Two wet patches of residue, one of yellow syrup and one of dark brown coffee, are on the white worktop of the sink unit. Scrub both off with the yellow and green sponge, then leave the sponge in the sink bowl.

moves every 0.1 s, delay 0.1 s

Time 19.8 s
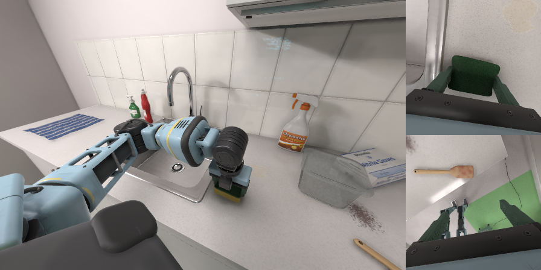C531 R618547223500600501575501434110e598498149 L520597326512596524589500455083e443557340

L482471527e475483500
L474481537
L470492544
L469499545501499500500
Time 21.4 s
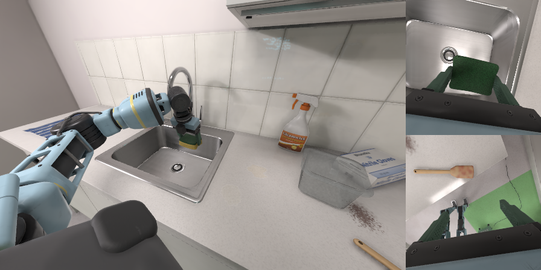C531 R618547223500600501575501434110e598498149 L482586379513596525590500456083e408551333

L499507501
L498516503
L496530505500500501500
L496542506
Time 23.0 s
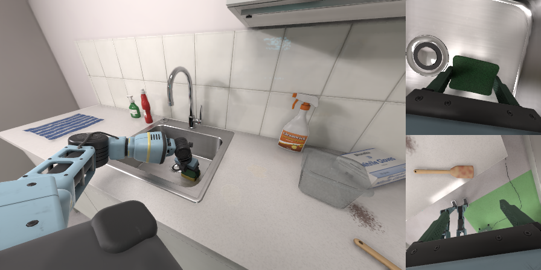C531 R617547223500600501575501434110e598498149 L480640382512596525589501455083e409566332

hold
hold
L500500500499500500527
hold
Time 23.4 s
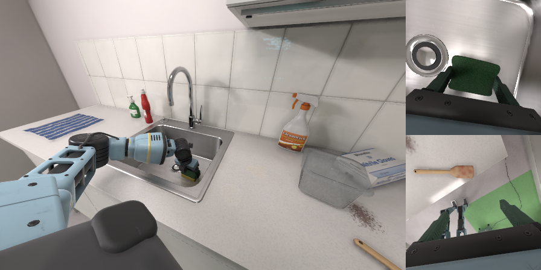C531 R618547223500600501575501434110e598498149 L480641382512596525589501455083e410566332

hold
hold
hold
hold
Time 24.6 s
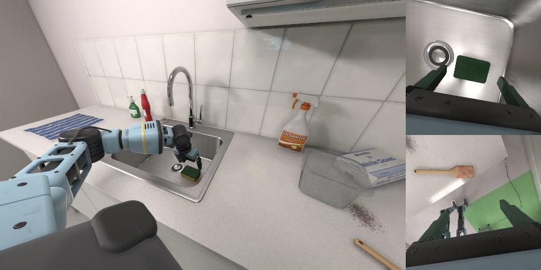C531 R618547223500600501575500434110e598498149 L480622381512596524589500455110e406560331

L505449494e501484502
L505449493
L506451492
L505456493
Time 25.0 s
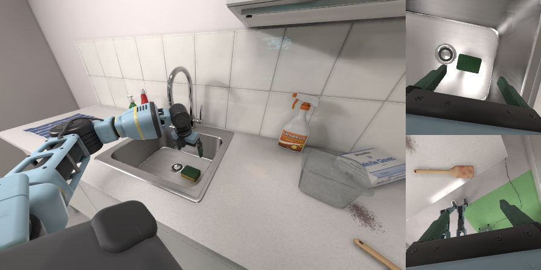C531 R617547223500600501575500434110e598498149 L482598378512596524589500455110e406554332

L504464494
L503475496
L502487498
hold
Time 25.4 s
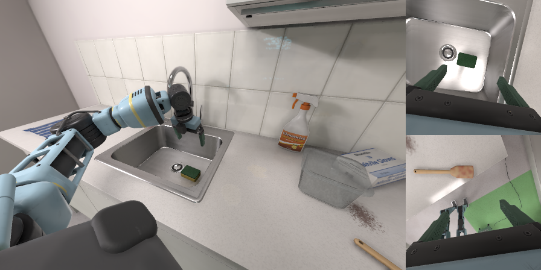C531 R617547223500600501575500434110e598498149 L484583375512596524589500455110e409550333

hold
hold
L500500500
hold
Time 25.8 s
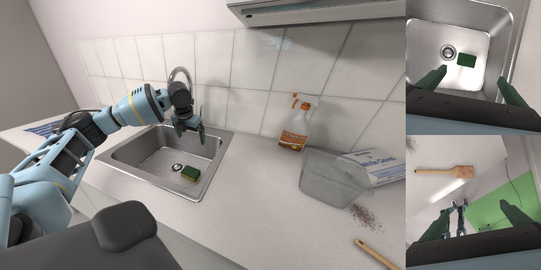C531 R617547223500600501575500434110e598498149 L484581375512596524589500455110e409550333

L500500500501500500500
hold
hold
hold
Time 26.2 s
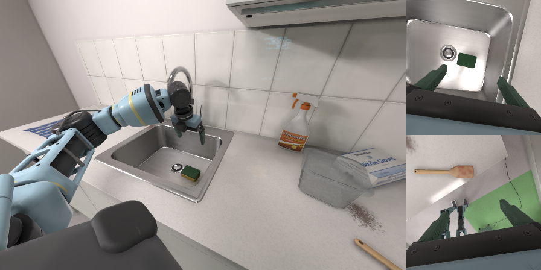C531 R617547223500600501575501434110e598498149 L484581375512596525589500455110e409550333

hold
hold
hold
hold
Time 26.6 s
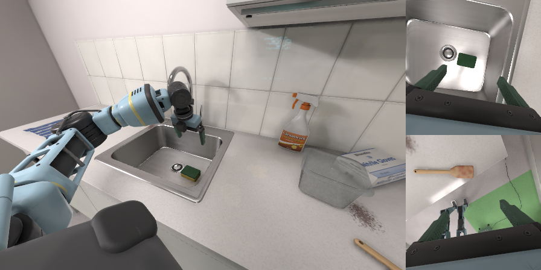C531 R617547223500600501575501434110e598498149 L484581375512596525589500455110e409550333

hold
hold
hold
hold
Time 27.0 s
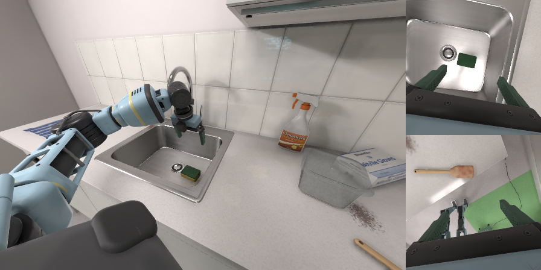C531 R617547223500600501575501434110e598498149 L484582375512596525589500455110e409550333

done
